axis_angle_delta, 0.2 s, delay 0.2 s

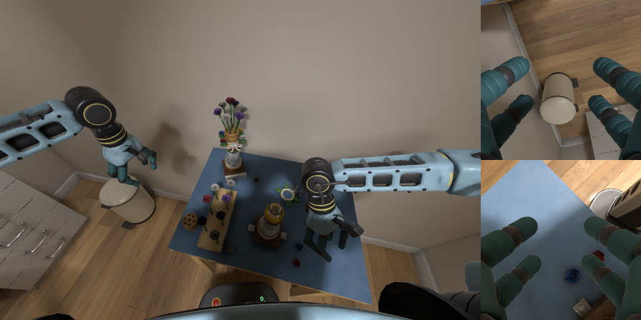R 229 -250 137, -49 -26 -83, -48 88 1, 36, tips 19 -26 131, 19 26 131, -19 26 131, -19 -26 131. L 453 269 221, 0 0 -100, -84 54 0, 50, tips 19 33 130, 19 -33 131, -19 -33 131, -19 33 131. Base. Camera 129 -5 649, 63 -5 -78, -7 -100 0

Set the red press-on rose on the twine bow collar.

right position: -1.5 3.2 -2.6; rotation: -0.07 0.23 -0.97 19.9; gripper: 3.6; thumb: 0.0 0.0 0.0; index: 0.0 0.0 0.0; middle: 0.0 0.0 0.0; ring: 0.0 0.0 0.0
left position: 0.0 0.0 0.1; gripper: 5.0; thumb: 0.0 0.1 0.0; index: 0.0 0.0 0.0; middle: 0.0 0.0 0.0; ring: 0.0 0.0 0.0
base: 0.0 0.0 0.0
